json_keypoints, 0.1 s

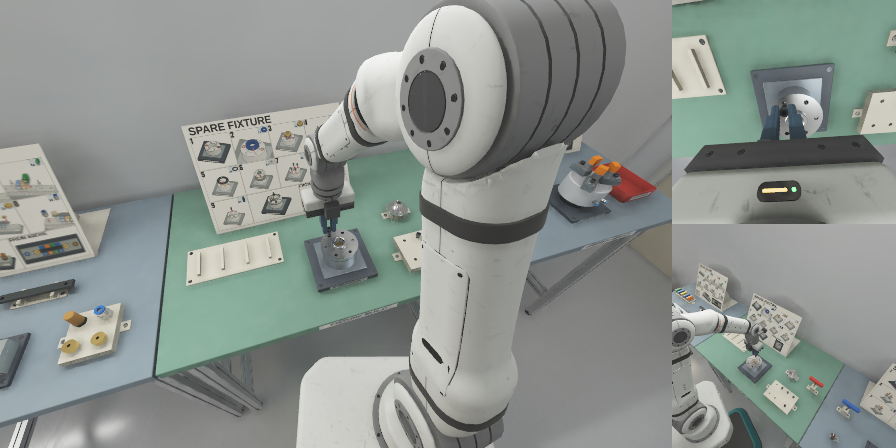R 447 167 957, -1 0 -100, 29 -96 0, 12. Camera 1 150 1489, 65 0 -76, 0 -100 0
{"arm": {"points": [447.6, 166.9, 1077.1, 442.2, 181.9, 957.1, 451.3, 151.7, 957.1]}}

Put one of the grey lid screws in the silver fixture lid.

{"arm": {"points": [447.6, 166.9, 1071.9, 442.9, 179.7, 951.9, 450.7, 153.9, 951.9]}}
